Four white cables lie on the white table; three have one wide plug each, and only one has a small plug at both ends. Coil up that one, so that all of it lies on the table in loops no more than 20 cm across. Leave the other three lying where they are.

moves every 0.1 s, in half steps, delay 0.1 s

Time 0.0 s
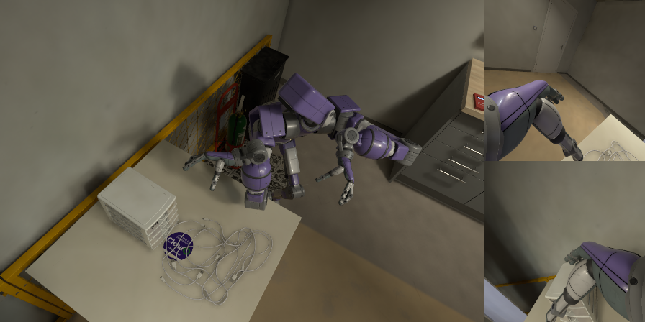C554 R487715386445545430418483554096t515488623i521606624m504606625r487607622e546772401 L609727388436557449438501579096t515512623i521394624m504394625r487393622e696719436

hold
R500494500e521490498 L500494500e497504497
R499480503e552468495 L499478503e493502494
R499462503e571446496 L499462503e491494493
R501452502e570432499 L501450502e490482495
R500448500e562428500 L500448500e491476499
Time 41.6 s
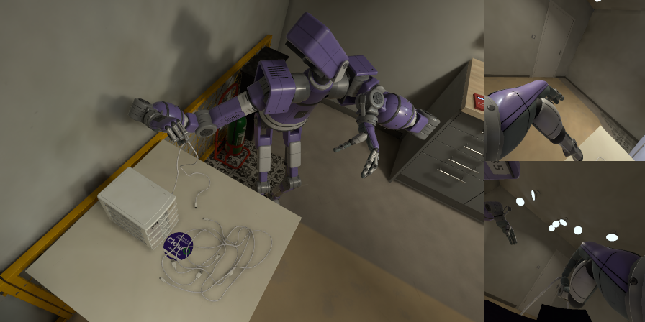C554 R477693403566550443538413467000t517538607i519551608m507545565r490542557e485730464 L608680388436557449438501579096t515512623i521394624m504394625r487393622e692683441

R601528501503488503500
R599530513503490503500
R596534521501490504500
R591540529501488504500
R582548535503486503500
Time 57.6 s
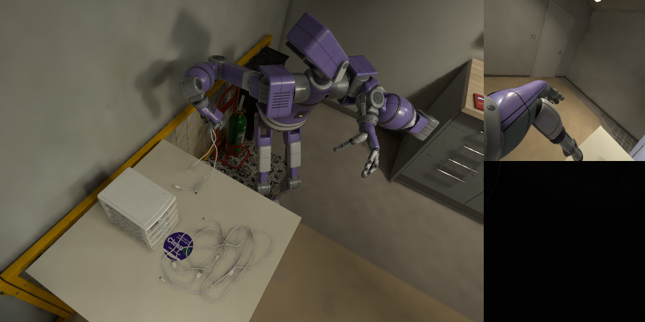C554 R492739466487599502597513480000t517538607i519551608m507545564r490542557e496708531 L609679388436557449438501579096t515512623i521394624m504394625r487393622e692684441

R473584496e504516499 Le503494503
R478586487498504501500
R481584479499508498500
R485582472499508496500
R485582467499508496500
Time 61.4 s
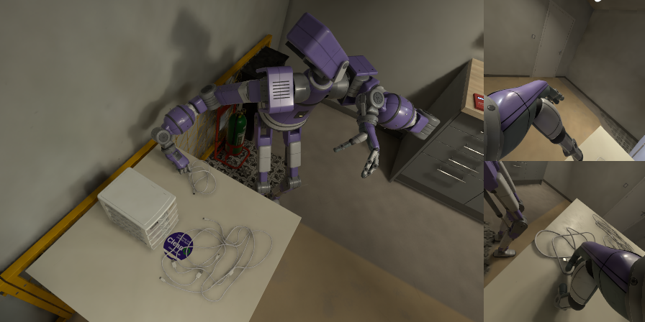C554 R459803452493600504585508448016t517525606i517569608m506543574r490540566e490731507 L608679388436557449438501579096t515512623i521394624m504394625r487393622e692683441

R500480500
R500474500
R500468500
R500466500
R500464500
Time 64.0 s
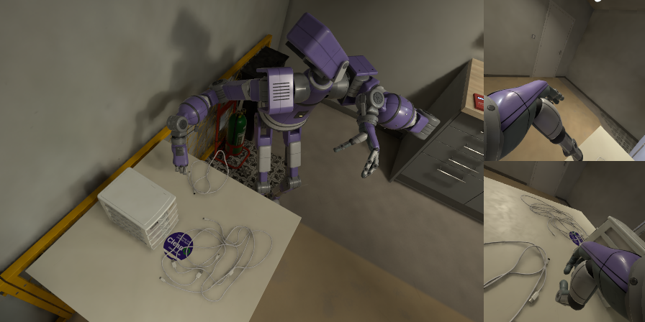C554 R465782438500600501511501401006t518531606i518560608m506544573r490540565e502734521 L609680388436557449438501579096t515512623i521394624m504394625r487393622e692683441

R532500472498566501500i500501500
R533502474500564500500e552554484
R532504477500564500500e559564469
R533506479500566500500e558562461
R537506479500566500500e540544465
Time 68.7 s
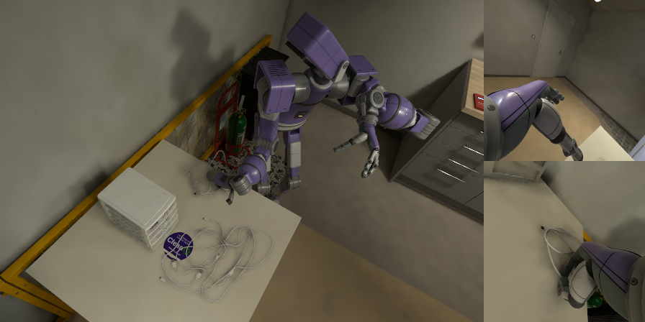C554 R509805431508597522419493558000t517538607i519551609m506543574r490540566e560766472 L609679388436557449438501579096t515512623i521394624m504394625r487393622e692683441

Rt501503498i501496497m500500498r500500498
Rm500500497r500500497
R498490501m500500497
R500470500m500500497r500500497e517498489
R497460499500490500500m500500497r500501498e515498494
R494462500500474500500r500501498e495502519
R488468502500464500500e472506539
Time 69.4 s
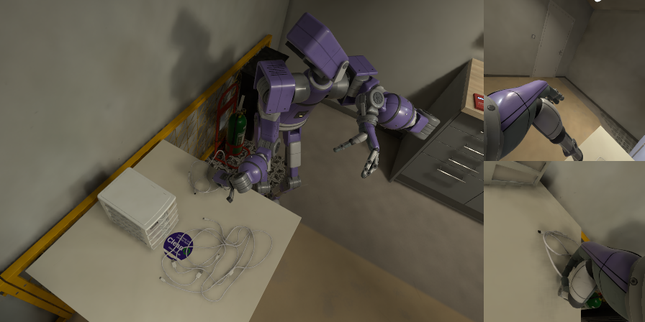C554 R509799431507597522417493556000t517538607i519551609m506544570r490541562e562766471 L609680388436557449438501579096t515512623i521394624m504394625r487393622e692683441

R484468502500462500500e462506545
R487474501500470500500e464504535
R496488500500484500500m500500499r500500499
hold
Ri501495497
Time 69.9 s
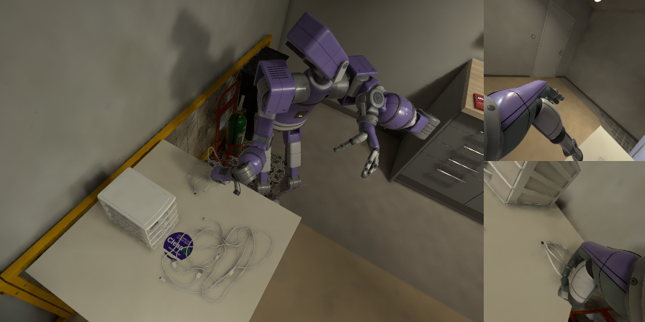C554 R505793431501597523406493532000t517538607i519551609m506544568r490541561e555767480 L608680388436557449438501579096t515512623i521394624m504394625r487393622e692683441

Rt501504498m500500499
Rr500500499
hold
Rm500501499r500501499
hold
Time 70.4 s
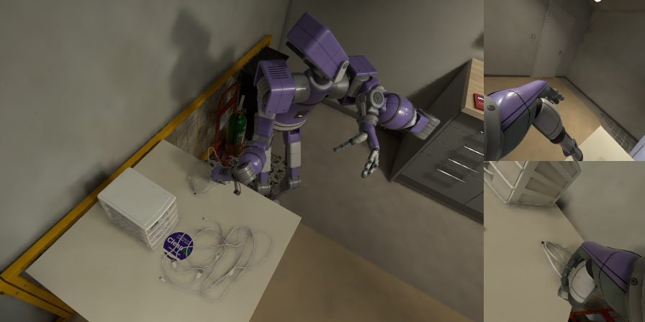C554 R505793431501597523405493532000t518538607i519551609m506544567r490541559e555767480 L609679388436557449438501579096t515512623i521394624m504394625r487393622e692683441

hold
R492486501500486500500m500500499e479500517
R482474503500470500500r500500499e454500535
R475468503500462500500e444496543
R475470503499462498500e453494540
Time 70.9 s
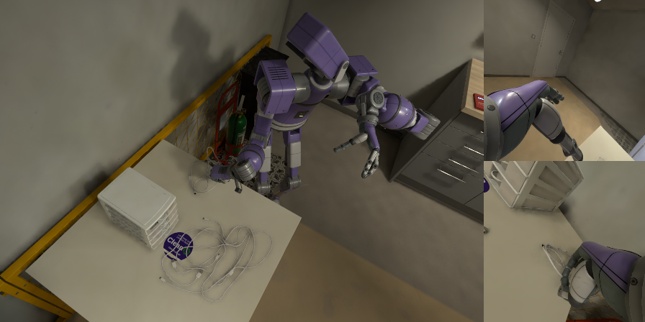C554 R504790431498597523403493522000t518538607i519551609m506544566r490542559e550767484 L609680388436557449438501579096t515512623i521394624m504394625r487393622e692683441

R475468503499460498500t501505497
R474468504500460500500m500500499
R471468503500462500500e448486542
R471470503500462500500e446482542
R472472505500462500500e456482541
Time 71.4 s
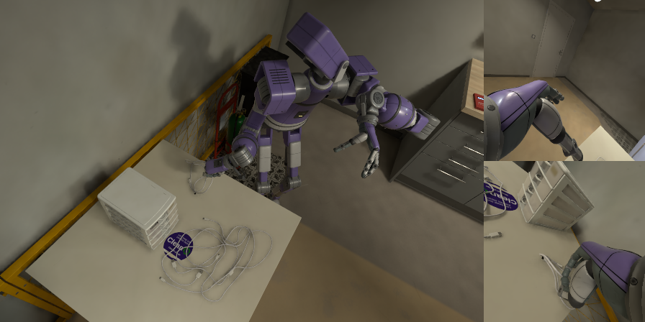C554 R496781432490597521401493485000t518538607i519551609m506544565r490542558e538765494 L609679388436557449438501579096t515512623i521394624m504394625r487393622e692683441

R472472505500462500500e462480540
R472472505498462501500r500500499e455472545
R472472505498462501500e450466549
R474476506500462500500e458466546
R474476504500462500500e464464546
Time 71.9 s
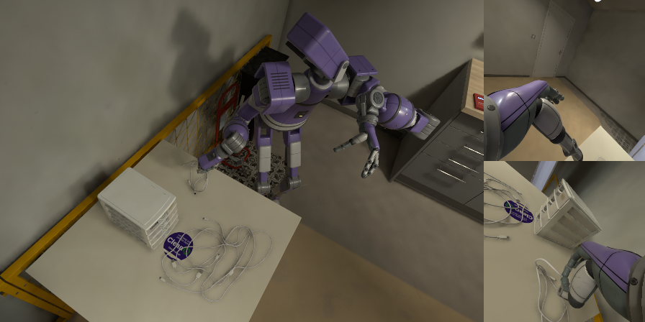C554 R488774433483597516413493451000t518538607i519551609m506544565r490542557e526758506 L608680388436557449439501579096t515512623i521394624m504394625r487393622e692683441

R474478504499462498500
R475480503499462498500
R479480506498462501500
R481478507498462501500
R485480506498462501500
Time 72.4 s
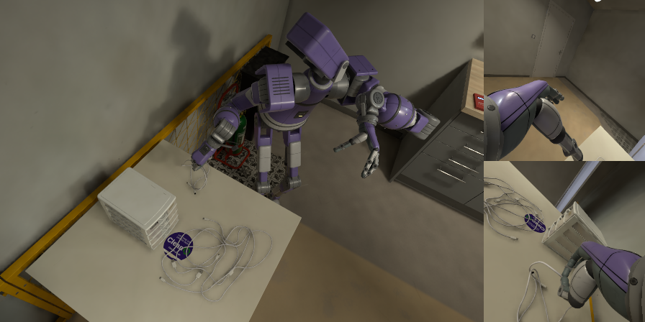C554 R482768434479597510436494424000t518538607i519551609m506544565r490542557e517748518 L608680388436557449438501579096t515512623i521394624m504394625r487393622e692683441

R487484505500462500500
R490486506500462500500
R494488507499462498500
R498490505499462498500
R500492504498460501500
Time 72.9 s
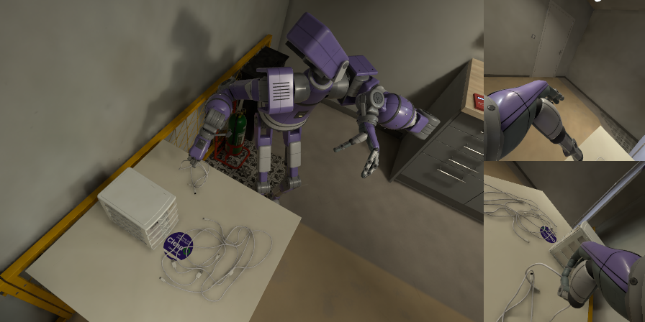C554 R479763435477597501467493406000t518538607i519551609m506544565r490542557e512735528 L608680388436557449438501579096t515512623i521394624m504394625r487393622e692683441

R502494506498462501500
R505496507500462500500
R506498504500462500500
R507500502499462498500
R507500502499462498500
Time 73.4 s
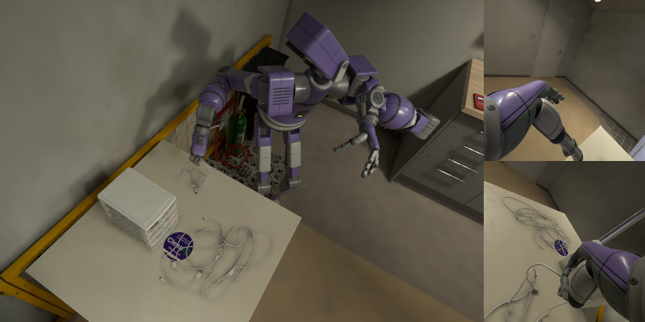C554 R479762436477597493503493400000t518538607i519551609m506544565r490542557e507722535 L609679388436557449438501579096t515512623i521394624m504394625r487393622e692683441

R507500502500462500500e484480498
R508500503500462500500
R510502503500460500500
R510502503500460500500
R510502503500462500500
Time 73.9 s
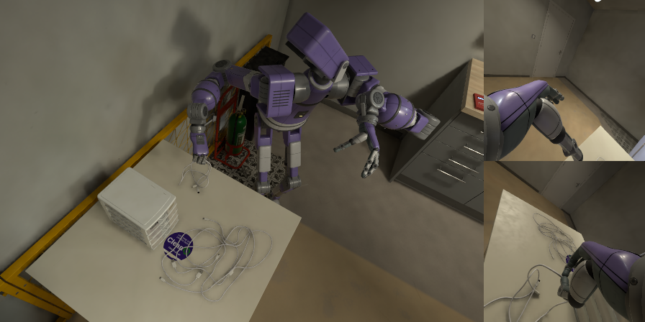C554 R482762436482597485538493408000t518538607i519551609m506544565r490542557e503716534 L609679388436557449438501579096t515512623i521394624m504394625r487393622e692683441

R511502502500460500500
R511502502500462500500
R512502504500462500500
R514504503500460500500
R514504503502460499500
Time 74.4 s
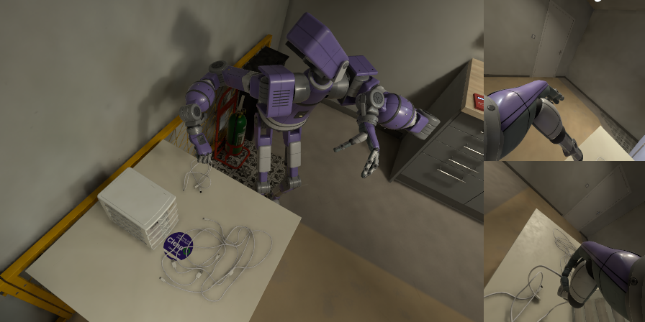C554 R485762437488597479568493427000t518538607i519551609m506544565r490542557e498716530 L608679388436557449438501579096t515512623i521394624m504394625r487393622e692683441

R514504503502462499500
R514504503500462500500
R514504503500462500500
R514506503500462500500
R516506502500462500500
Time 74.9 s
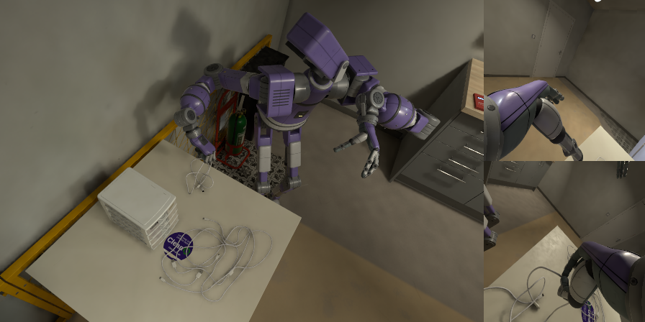C554 R489763438496597476590493457000t518538607i519551609m506544565r490542557e493716524 L609679388436557449438501579096t515512623i521394624m504394625r487393622e692683441

R516506502502462499500
R514506503502462499500
R514506503500460500500
R517506504500460500500e478488472
R517506504500462500500
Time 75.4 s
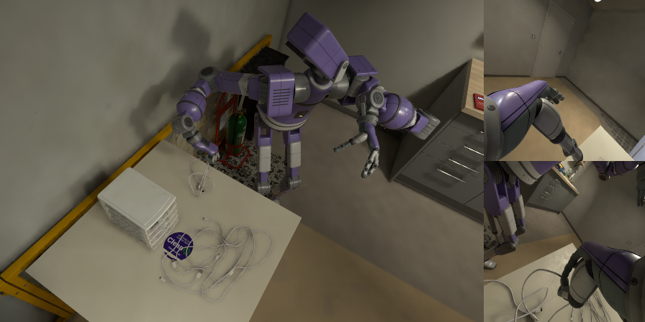C554 R494765439505597476599493491000t518538607i519551609m506544565r490542557e488716517 L608680388436557449438501579096t515512623i521394624m504394625r487393622e692683441

R517508504500462500500
R516508502500462500500
R516508502500462500500
R516508502501462502500
R519510505501464502500
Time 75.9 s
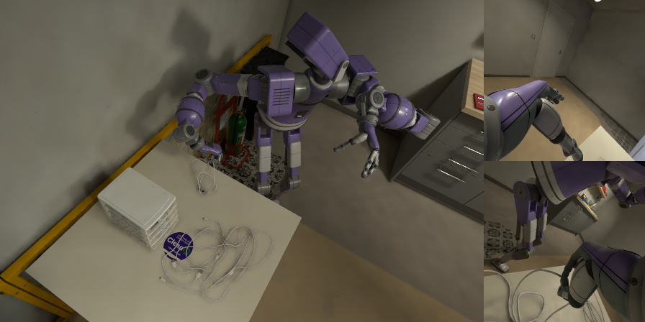C554 R499767440513597479596493527000t518538607i519551609m506544565r490542557e483714510 L608680388436557449438501579096t515512623i521394624m504394625r487393622e692683441

R540526510502478499500
R561544515502496499500e507512508
R565562518500506500500e514516518
R553576520500508500500
R516584519500510500500
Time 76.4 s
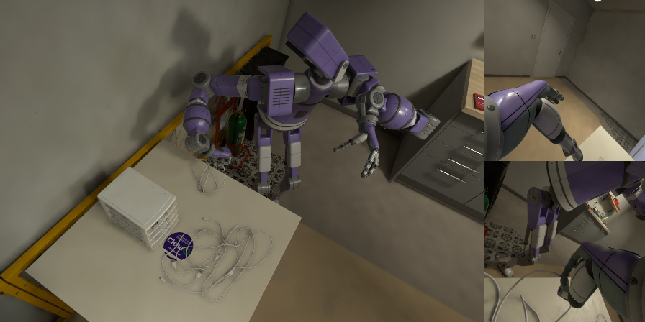C554 R511777443516597483591493541000t518538607i519551609m506544565r490542557e483715508 L609680388436557449438501579096t515512623i521394624m504394625r487393622e692683441

R479588519499510498500
R447574514497508499500
R430564512498506501500t500505498
R428544509501504502500
R436532506501504502500
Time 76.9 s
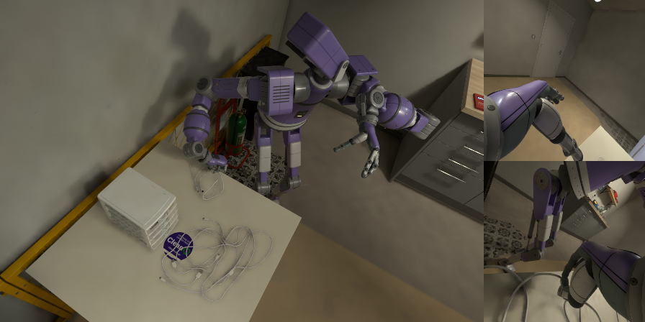C554 R504797447515597481594492534000t518538607i519551609m506544565r490542557e486722509 L609679388436557449438501579096t515512623i521394624m504394625r487393622e692683441

R449522502
R467514502
R481506501
hold
hold
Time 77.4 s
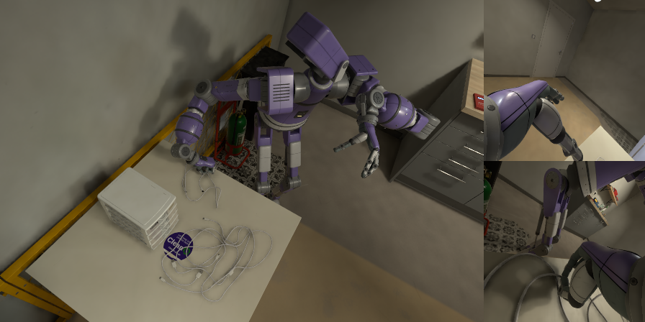C554 R492803448514597481594492533000t518538607i519551609m506544565r490542557e485724505 L608679388436557449438501579096t515512623i521394624m504394625r487393622e692683441

R500500500
R500498500500502500500
R499488503500508500500
R500474504500518500500
R500460504500528500500
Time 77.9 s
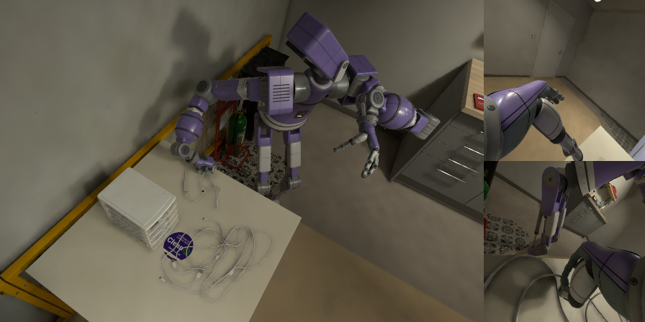C554 R492801448513597480596493529000t518538607i519551609m506544565r490542557e486723506 L608680388436557449438501579096t515512623i521394624m504394625r487393622e692683441

R498448505500536500500e512478547
R497444503500540500500e515476550
R496448501499538498500e518480547
R495450498499538498500
R494452496500540500500
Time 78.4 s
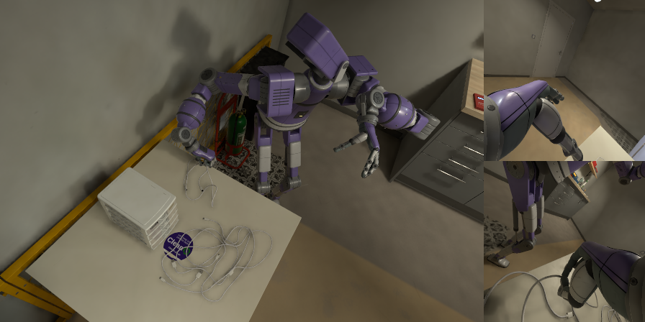C554 R491788449506597477600493496000t518538607i519551609m506544565r490542557e489718518 L609680388436557449438501579096t515512623i521394624m504394625r487393622e692683441

R494454496500540500500
R493458494500538500500
R493460492500540500500
R491464488499540498500
R491466488497538499500
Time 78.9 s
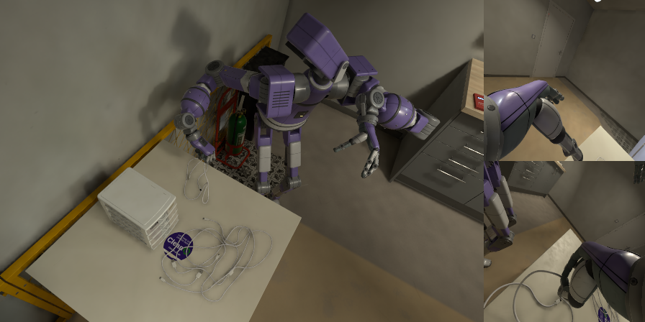C554 R489776447497597477591493459000t518538607i519551609m506544565r490542557e495714528 L608679388436557449438501579096t515512623i521394624m504394625r487393622e692683441

R492468486498538501500
R491470482500540500500e511484517
R488474481500540500500
R488478481500538500500e510498509
R489478478500538500500e515518505
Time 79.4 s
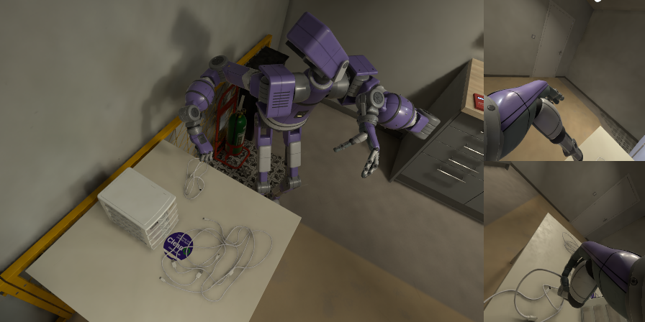C554 R485768443489597480570493429000t518538607i519551609m506544565r490542557e499711533 L608680388436557449438501579096t515512623i521394624m504394625r487393622e692683441

R488480475498538501500e511518502
R489484476498540501500
R491490482500540500500
R493494488500538500500
R496496491500540500500
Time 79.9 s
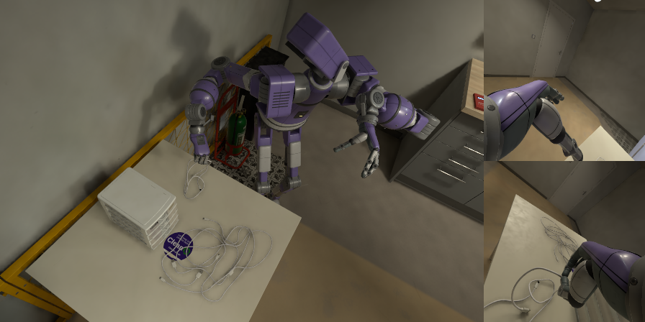C554 R482764437482597485541493409000t518538607i519551609m506544565r490542557e501713535 L608679388436557449438501579096t515512623i521394624m504394625r487393622e692683441

R496496491500540500500
R496496491498540501500
R496498491498538501500
R496498491500538500500
R495498491500540500500
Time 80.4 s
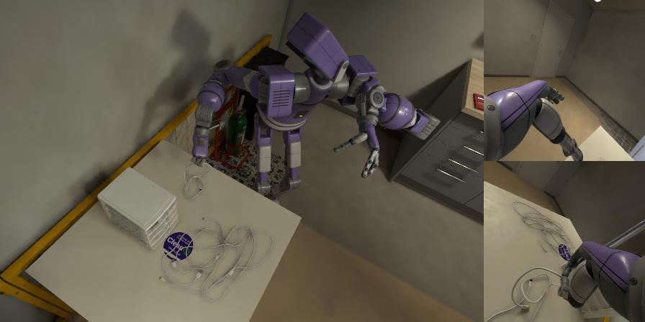C554 R481763435478597492506493400000t518539607i519551609m506544565r490542557e504717535 L609679388436557449438501579096t515512623i521394624m504394625r487393622e692683441

R494496490500542500500e505540481
R496496489500540500500
R496498489500540500500
R496500489500540500500
R496500489501538502500
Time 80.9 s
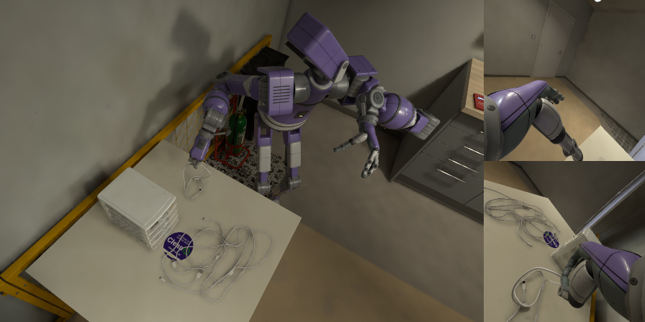C554 R479762433477597500468493405000t518539607i519551609m506544565r490542557e506728530 L609679388436557449438501579096t515512623i521394624m504394625r487393622e692683441

R494498490501538502500
R496498489500540500500
R496500489502538499500
R496500489502540499500
R495500487500540500500
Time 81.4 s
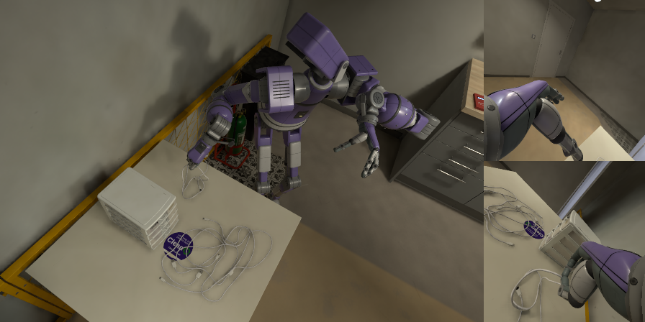C554 R478762430478597509437493423000t518539607i519551609m506544565r490542557e505739518 L609679388436557449438501579096t515512623i521394624m504394625r487393622e692683441

R495500487500538500500
R496500489501538502500
R495500487503540501500
R495500487502538499500
R496502489500530500500
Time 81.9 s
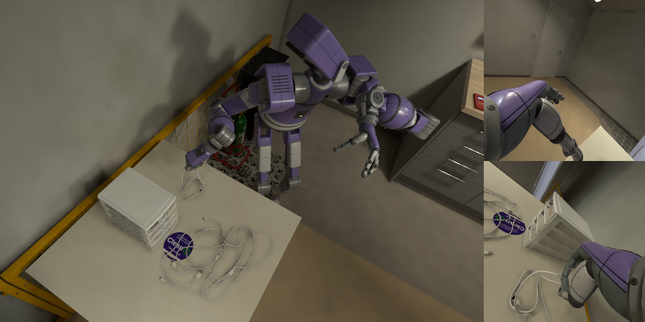C554 R477762427483597516413493451000t518539607i519551609m506544565r490542557e502746502 L609679388436557449438501579096t515512623i521394624m504394625r487393622e692683441

R497502493500524500500
R495498493500520500500e449456483
R496500491500520500500e385376495
R497504493502522499500e381348480
R500504494502524499500e421380462
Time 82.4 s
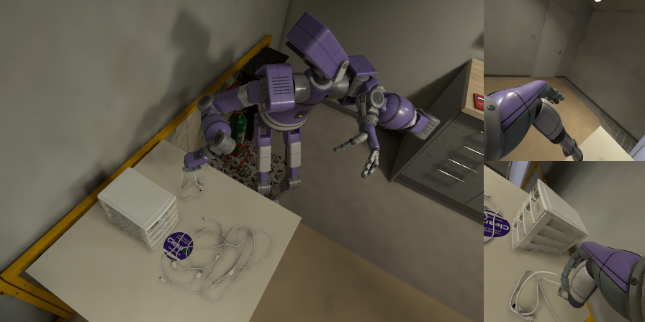C554 R476762425486597520404492471000t518539607i519551609m506544565r490542557e489736495 L608679388436557449438501579096t515512623i521394624m504394625r487393622e692683441

R502500493500522500500e456426463
R500500496499514498500e477456474
R499500498499506498500
hold
hold
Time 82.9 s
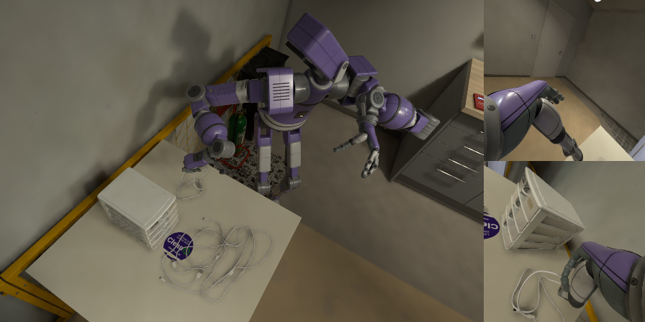C554 R476763424489597521401493484000t518539607i519551609m506544565r490542557e477717488 L608679388436557449438501579096t515512623i521394624m504394625r487393622e692683441

hold
hold
hold
hold
R504506511500492500500
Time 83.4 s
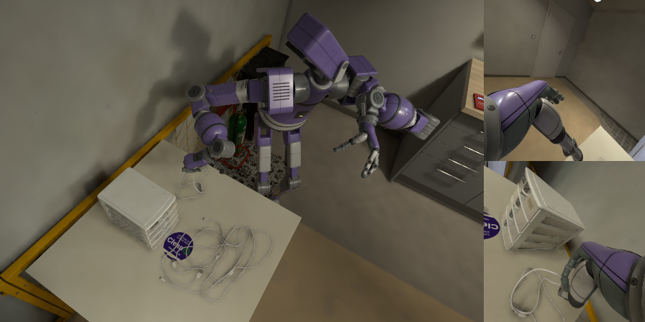C554 R476763424489597521402493484000t518539607i519551609m506544565r490542557e477717488 L608679388436557449438501579096t515512623i521394624m504394625r487393622e692683441

R509512524500484500500
R514520535500474500500
R517528538500464500500e511484577
R517528532500460500500e511476573
R516528524499460498500e513474561
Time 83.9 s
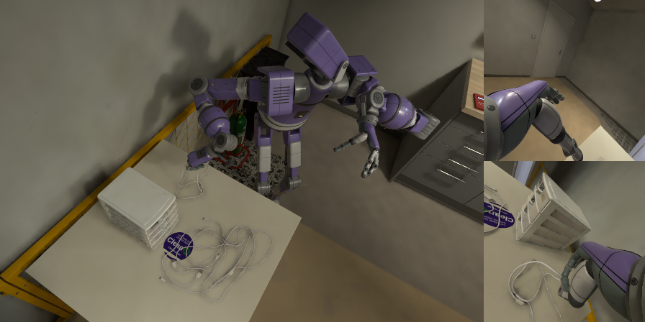C554 R479768431485597519408493462000t518539607i519551609m506544565r490542557e479716499 L609679388436557449438501579096t515512623i521394624m504394625r487393622e692683441

R511530513499462498500e512478553
R508528505500462500500e507474540
R508530499500460500500e509482535
R508528493499460498500e517500534
R506524487497460499500e519506533
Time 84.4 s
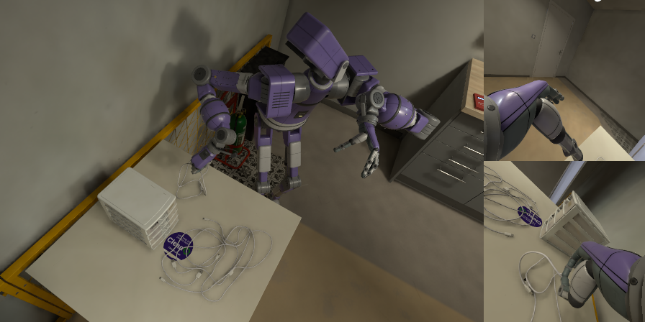C554 R482775433480597512427493432000t518539607i519551609m506544565r490542557e482709511 L609680388436557449438501579096t515512623i521394624m504394625r487393622e692683441

R503522486497460499500e520508531
R502518489500462500500e511496524
R501518487500460500500e508494516
R503518486498462501500e507496512
R503516486497462499500e508500510
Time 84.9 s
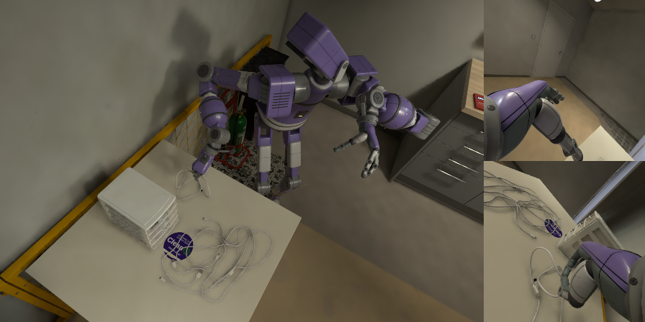C554 R483781429477597504457493410000t518539607i519551609m506544565r490542557e486710518 L609680388436557449438501579096t515512623i521394624m504394625r487393622e692683441

R503518486499460498500e501494504
R501518485500460500500e489480494
R501516485500460500500e483474483
R502518484499462498500e483478479
R503516486499462498500e481476473
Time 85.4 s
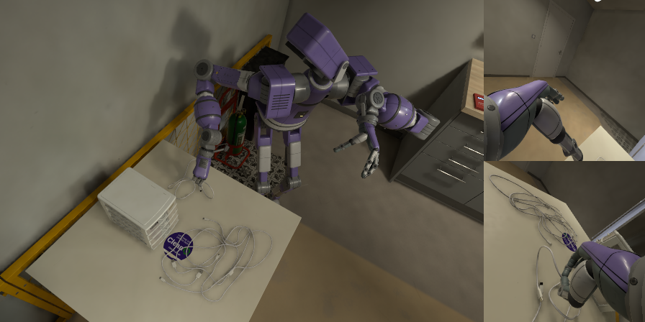C554 R483786425477597495493493400000t518539607i519551609m506544565r490542557e484706517 L609680388436557449438501579096t515512623i521394624m504394625r487393622e692683441

R504516488500462500500e474466461
R502518489498460501500
R504522488500460500500
R507532491500464500500
R512542493500472500500
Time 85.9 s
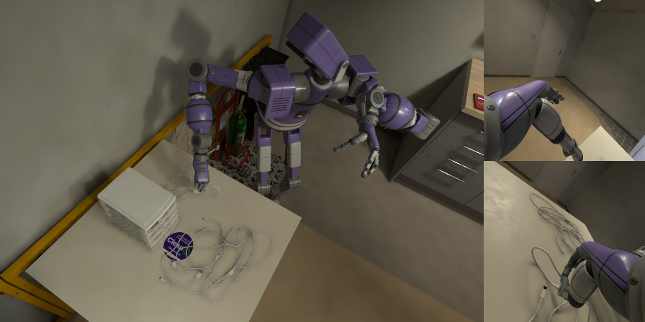C554 R484791421480597487528493404000t518539607i519551609m506544565r490542557e478697507 L608680388436557449438501579096t515512623i521394624m504394625r487393622e692683441

R517548506499480498500
R521548520500488500500
R516536526500494500500
R513522523500496500500
R508510514
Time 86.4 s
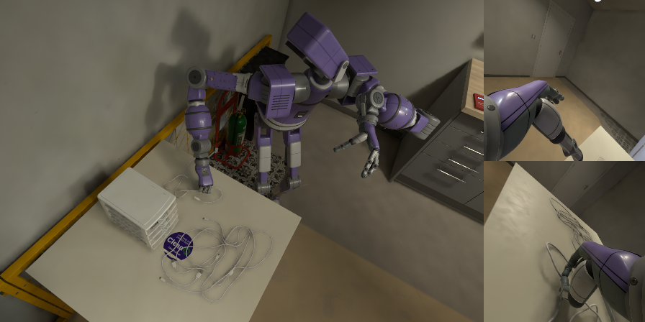C554 R489802424482597484542493409000t518539607i519551609m506544565r490542557e477703503 L609679388436557449438501579096t515512623i521394624m504394625r487393622e692683441

hold
hold
hold
hold
hold
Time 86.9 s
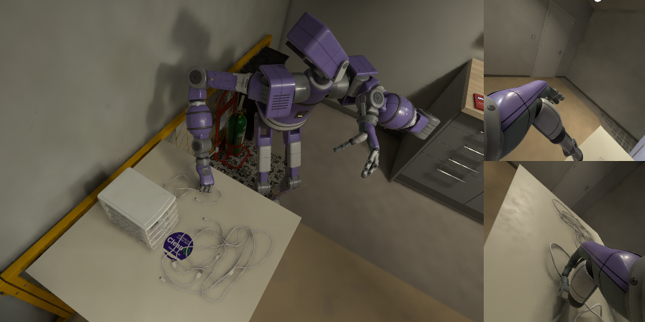C554 R489803425483597484542493410000t518539607i519551609m506544565r490542557e478704504 L609679388436557449438501579096t515512623i521394624m504394625r487393622e692683441

hold
hold
hold
hold
Re503506503
Re506510510
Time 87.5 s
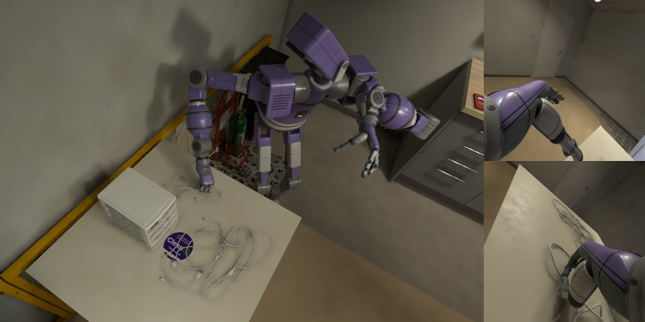C554 R489803425483597484542493410000t518539607i519551609m506544565r490542557e478704504 L609680388436557449438501579096t515512623i521394624m504394625r487393622e692683441

Re506510510
Re507510512
Re510516515
Re514522518
R498500501e518526523
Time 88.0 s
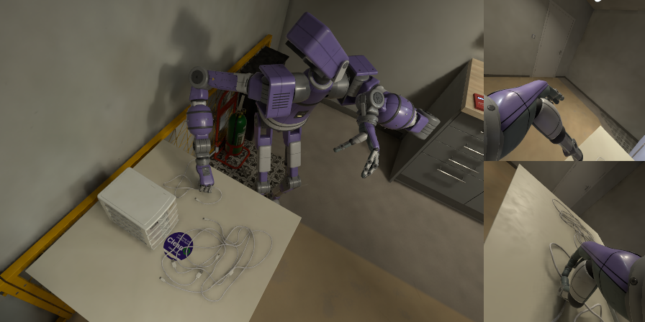C554 R489803425483597484542493409000t518539607i519551609m506544565r490542557e480707508 L609680388436557449438501579096t515512623i521394624m504394625r487393622e692683441

Re524534529
Re536548538
Re551566543
Re563578542
R500494500e559568531
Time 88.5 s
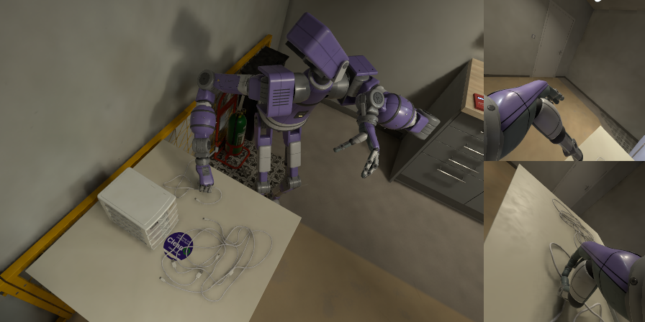C554 R489803425483597484542493410000t518539607i519551609m506544565r490542557e488718516 L608680388436557449438501579096t515512623i521394624m504394625r487393622e692683441

R497480497501502497500e529530514
R490462497504504494500e500494504
R485444495505506490500
R483432494506508487500
R481428495508504486500
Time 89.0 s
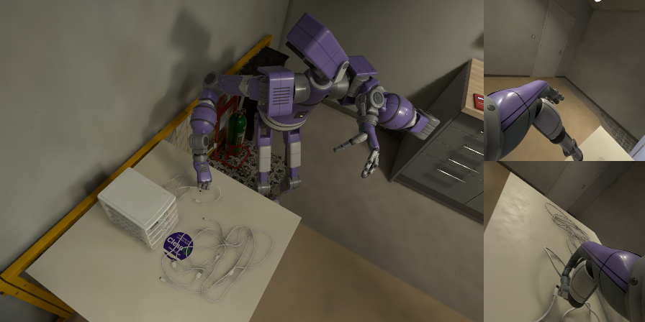C554 R487793425488598487538493408000t518539607i519551609m506544565r490542557e494724521 L608680388436557449438501579096t515512623i521394624m504394625r487393622e692683441

R480428493508500486500
R479426491507498484500
R480430493507496484500e483484485
R483442494506494487500e488494485
R486452492503494490500
